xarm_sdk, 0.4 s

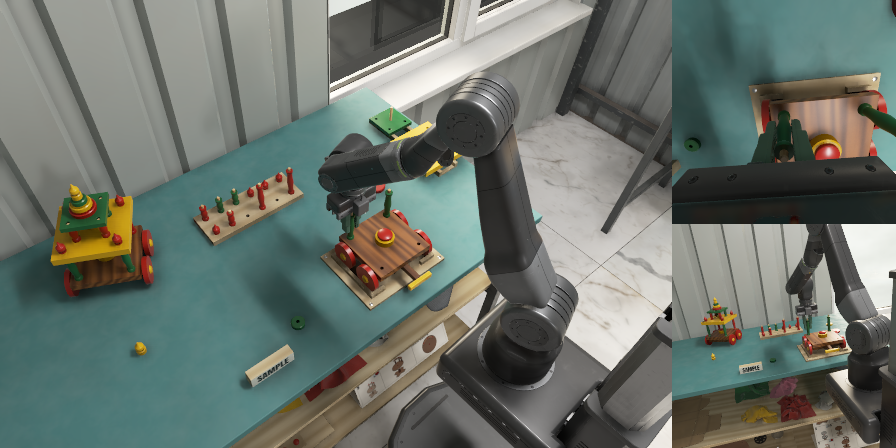R 522 69 125, 0 0 -100, -6 -100 0, 18. Base. Camera -104 663 1131, 49 -43 -76, -66 -75 0
arm.set_servo_cartesian([521.9, 68.6, 124.8, -179.9, 0.2, -3.6])
arm.set_gripper_position(138)
base.move(0.0, 0.0, 0.0)

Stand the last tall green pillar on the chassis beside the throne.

arm.set_servo_cartesian([521.4, 68.9, 124.1, -180.3, -0.2, -3.6])
arm.set_gripper_position(231)
base.move(0.1, 0.0, 0.0)
